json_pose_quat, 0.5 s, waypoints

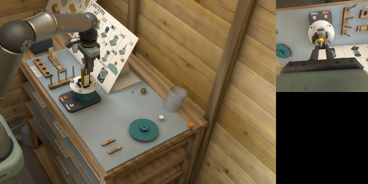R 513 69 179, 0 0 -100, 0 100 0, 23. Camera -62 -975 1100, 48 58 -66, 81 -58 8
{"arm": {"position": [0.513, 0.069, 0.179], "rotation": [0.001, 0.000, 1.000, 0.000], "gripper": 0.023}}

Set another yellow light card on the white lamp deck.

{"arm": {"position": [0.513, 0.070, 0.169], "rotation": [0.007, 0.000, 1.000, -0.001], "gripper": 0.017}}
